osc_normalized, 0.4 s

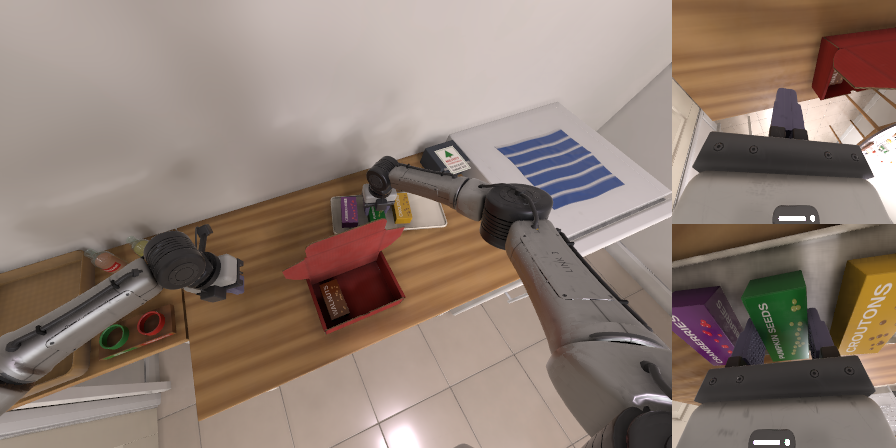R 607 -326 35, 0 0 -100, -28 -96 0, 51. L 460 113 193, -6 -27 -96, -22 -94 27, 0. Base. Camera 221 -25 764, 45 -19 -87, -38 -92 0

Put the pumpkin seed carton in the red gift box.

[-0.058, -0.092, 0.444, 0.001, -0.002, 0.043, -0.01, 0.000, 0.000, 0.000, 0.000, 0.000, 0.000, 0.99, 0.000, 0.000, 0.000]
